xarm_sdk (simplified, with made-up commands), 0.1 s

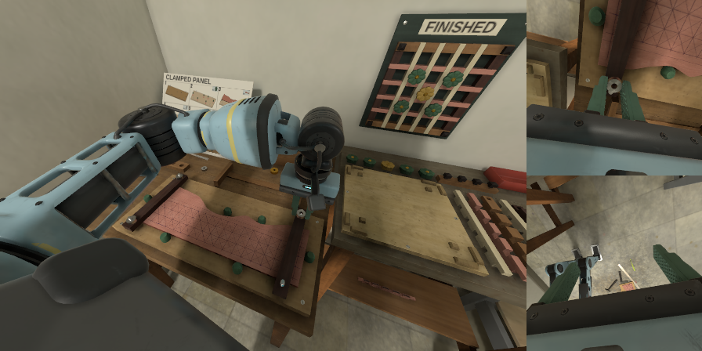R 379 -399 955, 0 0 -100, 1 -100 0, 110. L 490 84 883, 0 0 -100, -14 99 1, 21. Base. Head 29 41. Camera 215 40 1230, 66 36 -66, 48 -88 0
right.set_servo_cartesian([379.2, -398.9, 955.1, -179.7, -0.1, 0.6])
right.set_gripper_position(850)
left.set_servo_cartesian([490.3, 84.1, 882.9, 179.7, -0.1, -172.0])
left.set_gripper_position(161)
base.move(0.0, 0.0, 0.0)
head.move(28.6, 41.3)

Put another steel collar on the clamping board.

right.set_servo_cartesian([378.9, -399.1, 954.7, -179.7, -0.1, 0.6])
left.set_servo_cartesian([494.1, 84.5, 882.4, 179.7, -0.1, -172.1])
left.set_gripper_position(0)
base.move(0.0, 0.2, 0.0)
